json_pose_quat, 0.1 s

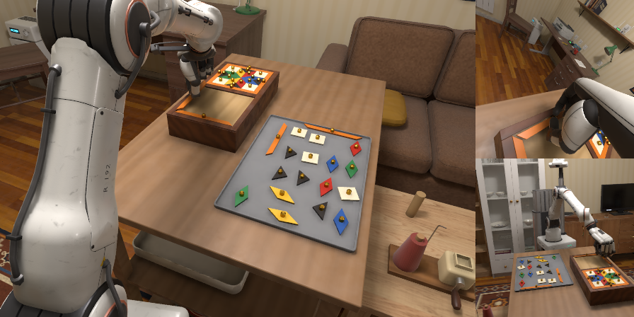R 797 23 96, 5 -3 -100, 92 39 4, 0, tips 24 52 155, 26 79 157, 9 62 100, -14 58 89, -31 56 80. Base. Camera -87 -218 578, 77 8 -63, 13 -99 3
{"arm": {"position": [0.797, 0.023, 0.096], "rotation": [0.029, 0.551, 0.834, 0.003], "gripper": 0.000, "thumb": [0.024, 0.052, 0.155], "index": [0.026, 0.079, 0.157], "middle": [0.009, 0.062, 0.100], "ring": [-0.014, 0.058, 0.089], "little": [-0.031, 0.056, 0.080]}, "base": [0.000, 0.000, 0.000]}

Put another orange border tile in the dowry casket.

{"arm": {"position": [0.797, 0.024, 0.092], "rotation": [0.032, 0.552, 0.833, 0.005], "thumb": [0.024, 0.054, 0.154], "index": [0.026, 0.077, 0.155], "middle": [0.009, 0.062, 0.101], "little": [-0.030, 0.057, 0.081]}}
